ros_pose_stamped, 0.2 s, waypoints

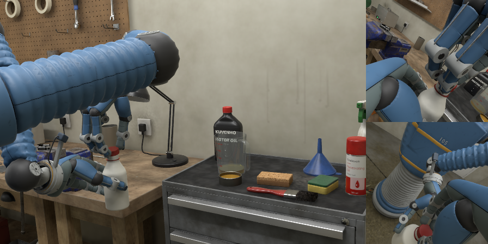R 658 -50 202, 15 7 -99, -95 30 -12, 28, tips 27 48 198, 42 102 200, 11 101 199, -19 69 90. L 658 -48 91, 75 -46 -47, -53 -85 0, 63, tips 28 -29 198, 36 -117 200, 8 -118 199, -22 -113 193. Camera -217 -908 490, 81 55 -19, 55 -83 -6
right_pose: {position: {x: 0.6585, y: -0.0499, z: 0.2025}, orientation: {x: -0.592, y: 0.802, z: -0.017, w: 0.081}}
right_gripper: {position: 0.0280}
right_thumb: {thumb_x: 0.0266, thumb_y: 0.0479, thumb_z: 0.1976}
right_index: {index_x: 0.0420, index_y: 0.1024, index_z: 0.1996}
right_middle: {middle_x: 0.0108, middle_y: 0.1013, middle_z: 0.1993}
right_ring: {ring_x: -0.0187, ring_y: 0.0694, ring_z: 0.0898}
left_pose: {position: {x: 0.6579, y: -0.0481, z: 0.0907}, orientation: {x: 0.824, y: -0.236, z: 0.495, w: 0.140}}
left_gripper: {position: 0.0626}
left_thumb: {thumb_x: 0.0281, thumb_y: -0.0290, thumb_z: 0.1980}
left_index: {index_x: 0.0361, index_y: -0.1171, index_z: 0.1996}
left_middle: {middle_x: 0.0078, middle_y: -0.1180, middle_z: 0.1995}
left_ring: {ring_x: -0.0215, ring_y: -0.1126, ring_z: 0.1934}

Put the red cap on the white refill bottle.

right_pose: {position: {x: 0.6623, y: -0.0480, z: 0.1993}, orientation: {x: -0.594, y: 0.804, z: -0.005, w: 0.021}}
right_gripper: {position: 0.0135}
right_thumb: {thumb_x: 0.0302, thumb_y: 0.0808, thumb_z: 0.1869}
right_index: {index_x: 0.0391, index_y: 0.0850, index_z: 0.1942}
right_middle: {middle_x: 0.0103, middle_y: 0.0856, middle_z: 0.1932}
right_ring: {ring_x: -0.0187, ring_y: 0.0694, ring_z: 0.0897}
left_pose: {position: {x: 0.6578, y: -0.0479, z: 0.0907}, orientation: {x: 0.824, y: -0.236, z: 0.496, w: 0.140}}
left_gripper: {position: 0.0482}
left_thumb: {thumb_x: 0.0282, thumb_y: -0.0639, thumb_z: 0.1903}
left_index: {index_x: 0.0366, index_y: -0.0984, index_z: 0.1963}
left_middle: {middle_x: 0.0082, middle_y: -0.1082, middle_z: 0.1969}
left_ring: {ring_x: -0.0212, ring_y: -0.1082, ring_z: 0.1928}
